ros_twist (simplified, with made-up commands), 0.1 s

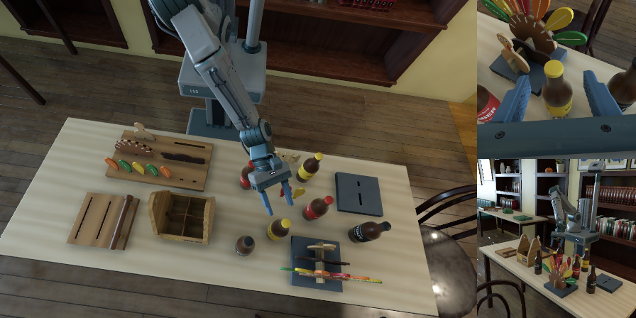R 641 267 224, 73 42 -54, 51 -86 1, 58. Base. Camera 838 116 887, -45 3 -89, -8 99 7

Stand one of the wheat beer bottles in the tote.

twist: {linear: {x: 0.032, y: 0.025, z: -0.045}, angular: {x: 0.00, y: 0.00, z: 0.00}}
gripper: {position: 0.058}
cmd_vel: {linear: {x: 0.000, y: 0.000}, angular: {z: 0.00}}
